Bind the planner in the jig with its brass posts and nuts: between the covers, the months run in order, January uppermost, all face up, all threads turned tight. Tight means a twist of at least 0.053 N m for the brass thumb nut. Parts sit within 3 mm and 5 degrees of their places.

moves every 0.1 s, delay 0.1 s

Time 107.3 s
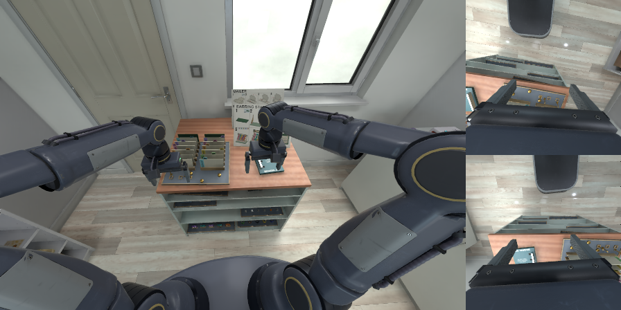C545 R530615343500600500401500487110e571537279 L445620332500600500401500486110e425537260 E493545

hold
B501500502
B506499509
B515497522
R500500500 B526495536
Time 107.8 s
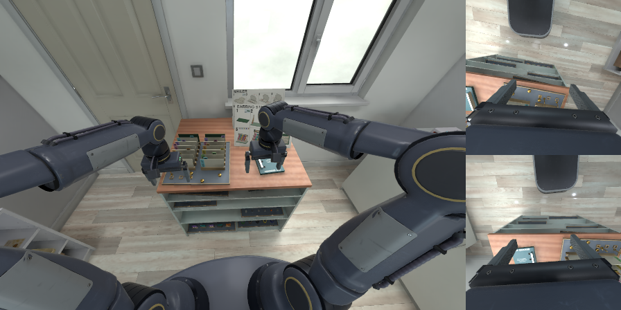C545 R530615343500600500401500487110e571537280 L445620332500600500401500486110e424537261 E493545

B535494548
B543493560
B549492569
B553492574
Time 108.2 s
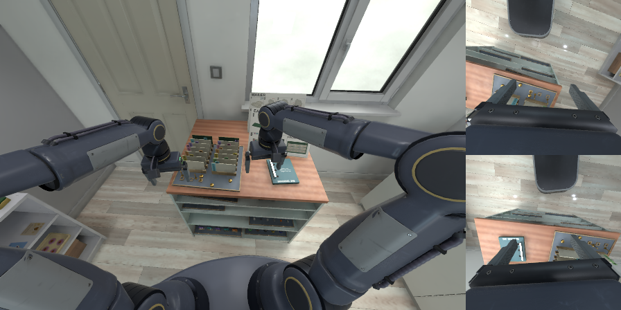C545 R530615343500600500401500487110e570537284 L445620332500600500401500486110e424537262 E492545

B554493575
B556493578
B553492574
B549492568
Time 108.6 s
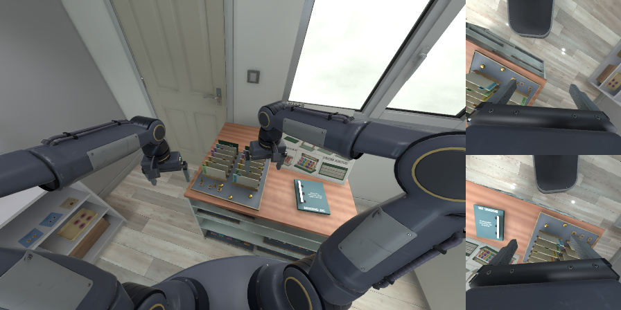C545 R530615343500600500401500487110e571537279 L445620332500600500401500486110e424537260 E492545

B543493562
B536494552
B527496538
B518497525
